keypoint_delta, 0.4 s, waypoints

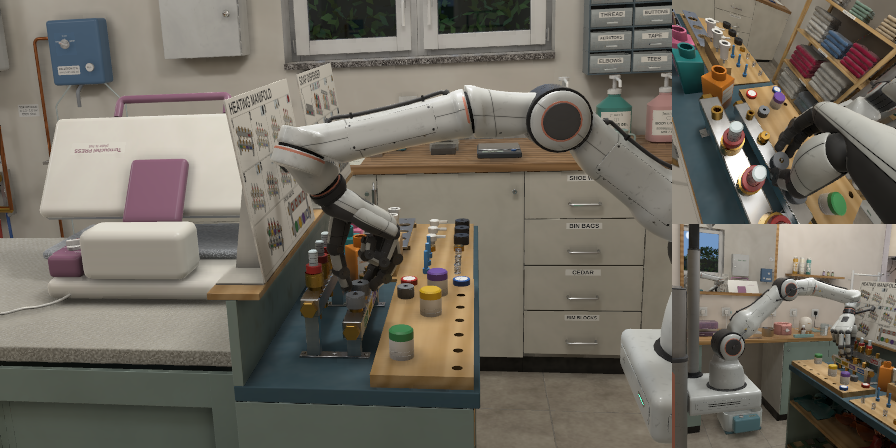R 18 465 1389, -10 99 9, 91 6 41, 28, tips 22 42 176, 34 92 178, 8 92 177, -14 60 80, -31 59 72. Base. Camera 1435, -1 25 97, 100 5 0

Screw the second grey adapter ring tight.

R502498509521502450476500507t500500500i500502500m500501500r500500500l501500501 B500500500
